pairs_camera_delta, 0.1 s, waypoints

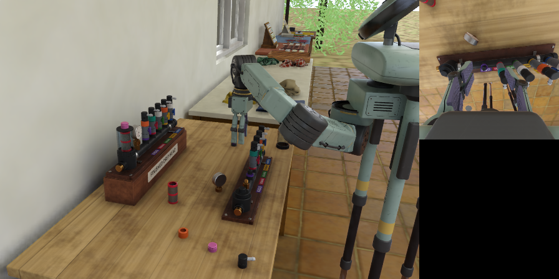R 111 -15 1295, -1 93 37, 38 -34 86, 65. Base. Camera 1459, 2 -93 -36

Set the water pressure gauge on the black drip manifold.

position x=-39 y=+23 z=-13 rotation rx=-0.1 ry=-8.6 rz=-2.7 grip=+3 | base forward=+0 left=+0 turn_left=+0.0
